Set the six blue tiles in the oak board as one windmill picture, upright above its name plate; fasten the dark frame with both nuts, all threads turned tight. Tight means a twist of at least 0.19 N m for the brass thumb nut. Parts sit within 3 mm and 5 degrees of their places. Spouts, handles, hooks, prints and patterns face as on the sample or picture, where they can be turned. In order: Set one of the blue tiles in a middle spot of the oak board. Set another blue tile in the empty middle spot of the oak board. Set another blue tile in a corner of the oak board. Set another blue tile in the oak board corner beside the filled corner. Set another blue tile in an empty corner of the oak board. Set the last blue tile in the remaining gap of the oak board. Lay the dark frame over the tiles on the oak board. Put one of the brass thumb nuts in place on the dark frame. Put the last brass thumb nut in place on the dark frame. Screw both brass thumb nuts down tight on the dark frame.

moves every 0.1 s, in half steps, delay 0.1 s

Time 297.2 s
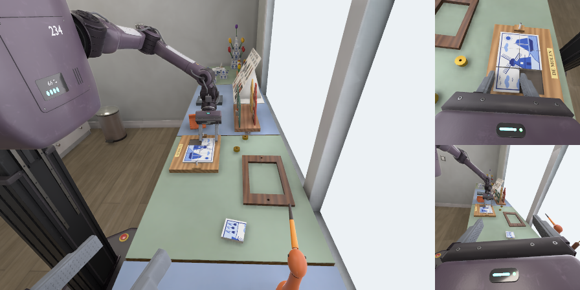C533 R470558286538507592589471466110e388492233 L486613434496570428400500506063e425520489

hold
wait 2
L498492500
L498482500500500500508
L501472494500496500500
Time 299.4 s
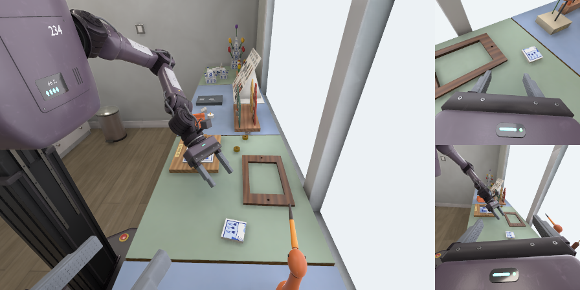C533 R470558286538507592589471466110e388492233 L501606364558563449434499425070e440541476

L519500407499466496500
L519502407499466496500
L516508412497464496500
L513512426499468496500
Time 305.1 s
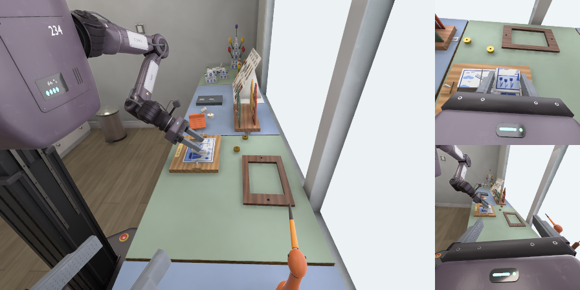C533 R470558286538507592589471466110e388492233 L481603414580560491489500401056e434527485

L468514600500496500500e390440535
L471522585500496500500e430456515
L479526563500496500500e465478507
L489520539502496500500e488492502
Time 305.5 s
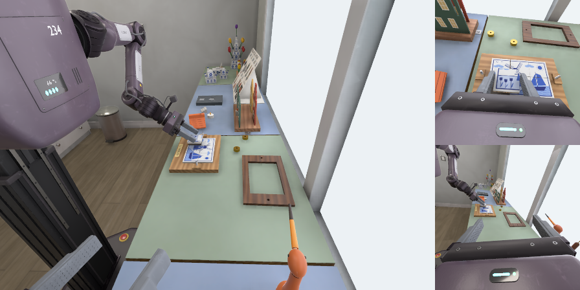C533 R470558286538507592589471466110e388492233 L474607434580560494493500400056e411515493

L495512517e500500500
L497506505e502502500
hold
L498498500
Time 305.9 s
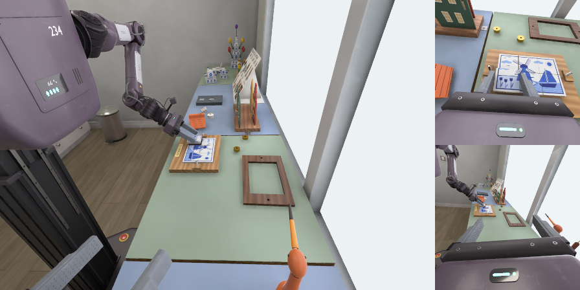C533 R470558286538507592589472466110e388493233 L473609437580560495494500400056e409515493

hold
hold
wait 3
L498502500
L498506500
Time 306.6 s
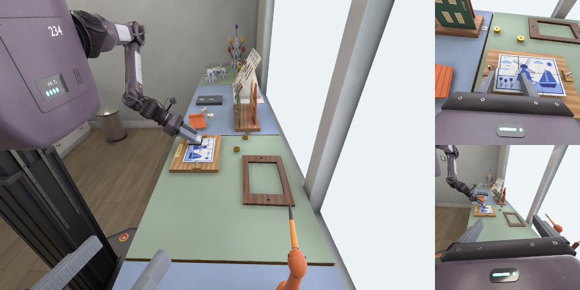C533 R470558286538507592589471466110e388493233 L473609437580560496494500400056e409515493

L498508500
L498508500
L502506500
L504504497
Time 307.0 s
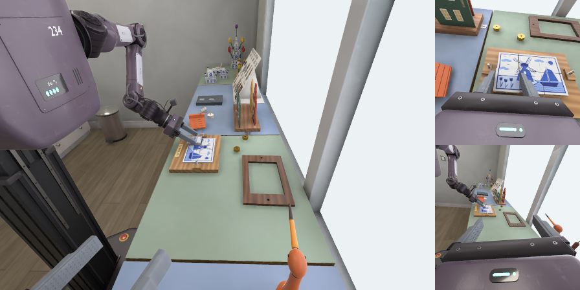C533 R470558286538507592589471466110e388493233 L473611437580560495494500400056e411516493

L502504498496500501500
L498506500492500501500
L498504502492500499500
L498502502494500499500
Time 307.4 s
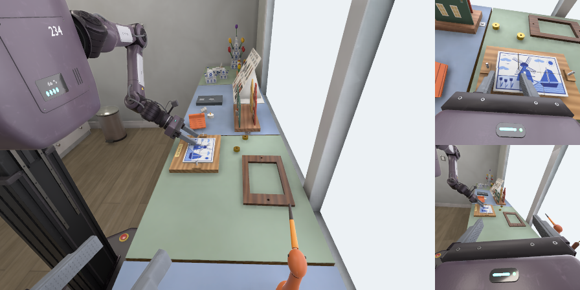C533 R470558286538507592589471466110e388493233 L474612437579560494494497400056e411517493

L498500500496500501500
hold
hold
hold
L498500502500500498510
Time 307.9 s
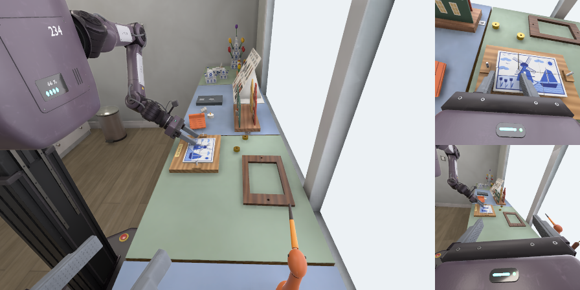C533 R470558286538507592589471466110e388493233 L474613437579560492494494400056e411516493

L498500502500500498506
hold
hold
hold
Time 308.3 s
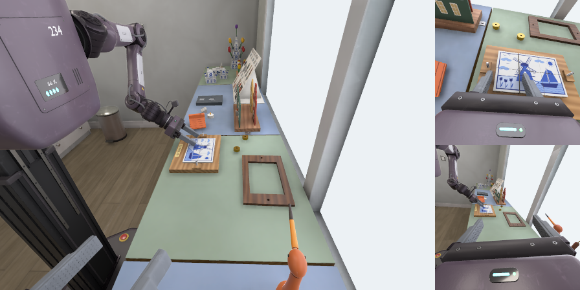C533 R470558286538507592589471466110e388493233 L474613437580560492494494400066e411516493

hold
hold
hold
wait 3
L498492500
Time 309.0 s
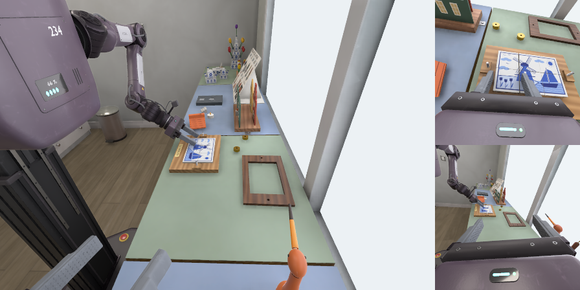C533 R470558286538507592589471466110e388493233 L474613437580560492494494400062e411516493

L498484500500500500476
L502474498500504500500
L505468493500510500500
L515476481500520500500
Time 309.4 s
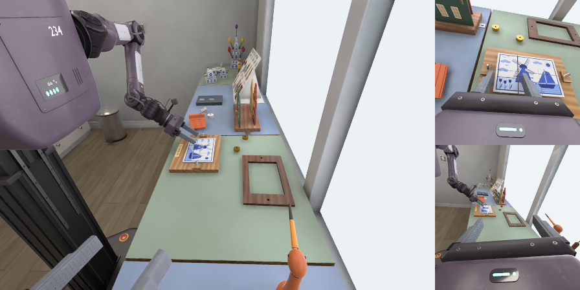C533 R470558286538507592589471466110e388493233 L474610437580560491493494400062e408513493

L523486469500530500500
L532494462502534500500
L535498457502536500500
L536500453500538500500
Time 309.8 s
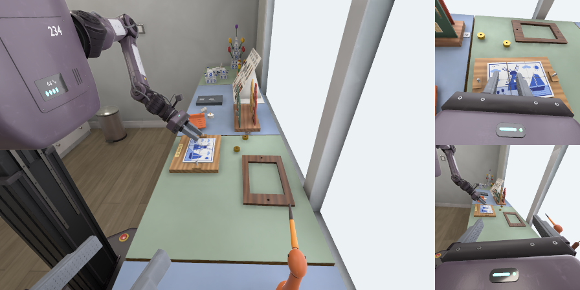C533 R470558286538507592589471466110e388493233 L479606430576560476473495404038e403509494

L538498454500538500500
L538498454500538500500
L536498455502538498500
L536498455502538498500
